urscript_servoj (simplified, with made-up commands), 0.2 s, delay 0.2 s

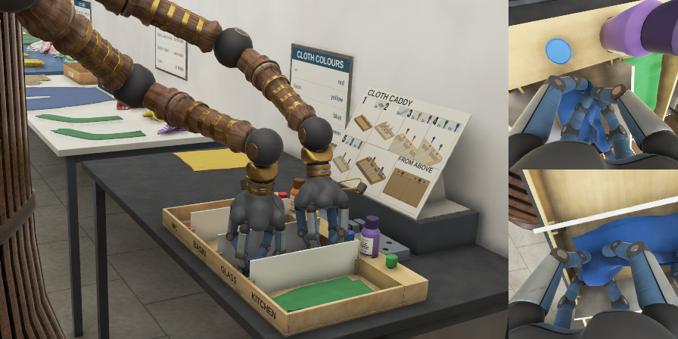R joints -68 57 107 103 -51 -89 -15, 568 -127 869, -5 12 -99, 89 -45 -10, 24, tips 0 -19 179, 37 0 179, 0 25 179, -25 0 179. L joints 18 68 -106 73 73 -53 -146, 736 -62 870, 12 -26 -96, 87 -43 22, 0, tips 0 6 176, 28 0 179, 0 -11 177, -20 0 179. Torso joints 502. Base. Camera 572 -1570 1521, -1 96 -29, 100 2 3
right: servoj([-1.1925, 0.9988, 1.8751, 1.7998, -0.8857, -1.5614, -0.2661])
right: rq_move(223)
right: set_thumb([0.000, -0.019, 0.179])
right: set_index([0.037, 0.000, 0.179])
right: set_middle([0.000, 0.025, 0.179])
right: set_ring([-0.025, 0.000, 0.179])
left: servoj([0.3093, 1.1862, -1.8474, 1.2788, 1.2766, -0.9243, -2.5477])
left: rq_move(255)
left: set_thumb([0.000, 0.006, 0.176])
left: set_index([0.028, 0.000, 0.179])
left: set_middle([0.000, -0.011, 0.177])
left: set_ring([-0.020, 0.000, 0.179])
set_torso([0.502])
set_base([0.000, 0.000, 0.0000])

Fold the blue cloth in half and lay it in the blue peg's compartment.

right: set_index([0.038, 0.000, 0.179])
right: set_middle([0.000, 0.024, 0.179])
right: set_ring([-0.024, 0.000, 0.179])
left: rq_move(229)
left: set_thumb([0.000, 0.020, 0.179])
left: set_middle([0.000, -0.021, 0.177])
left: set_ring([-0.027, 0.000, 0.179])
set_base([0.000, 0.000, -0.0004])
